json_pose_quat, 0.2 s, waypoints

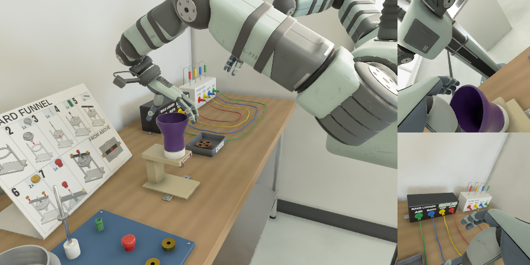R 538 -208 1078, 35 37 -86, 72 -70 -1, 73, tips 13 -3 104, 20 82 105, 5 82 105, -8 34 55. L 497 170 1016, 1 -2 -100, 91 41 0, 81, tips 12 22 96, 18 -101 97, 3 -102 98, -11 -102 95. Base. Camera 23 684 1289, 55 -73 -40, -81 -59 -3
{"right": {"position": [0.538, -0.208, 1.078], "rotation": [0.105, -0.889, -0.375, -0.240], "gripper": 0.073, "thumb": [0.013, -0.003, 0.104], "index": [0.020, 0.082, 0.105], "middle": [0.005, 0.082, 0.105], "ring": [-0.008, 0.034, 0.055]}, "left": {"position": [0.497, 0.170, 1.016], "rotation": [0.010, 0.542, 0.841, -0.005], "gripper": 0.081, "thumb": [0.012, 0.022, 0.096], "index": [0.018, -0.101, 0.097], "middle": [0.003, -0.102, 0.098], "ring": [-0.011, -0.102, 0.095]}, "base": [0.000, 0.000, 0.000]}

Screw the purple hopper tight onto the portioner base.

{"right": {"position": [0.538, -0.208, 1.077], "rotation": [0.105, -0.887, -0.380, -0.241], "gripper": 0.072, "thumb": [0.013, -0.004, 0.104], "index": [0.020, 0.081, 0.105], "ring": [-0.008, 0.034, 0.056]}, "left": {"position": [0.494, 0.168, 1.016], "rotation": [0.011, 0.314, 0.949, -0.002], "thumb": [0.012, 0.023, 0.097]}}
